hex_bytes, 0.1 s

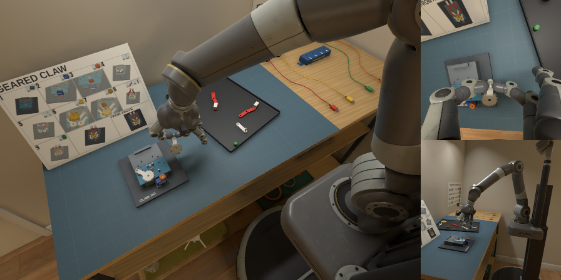R -139 572 445, -27 95 15, 93 22 30, 5, tips 0 -16 158, 30 94 176, 0 12 160, -30 97 176. Base. Camera 1474, -3 80 60, 100 4 0

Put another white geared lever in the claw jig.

76B76883C6EF761925FFF800800800800800800800800800800800800800800800
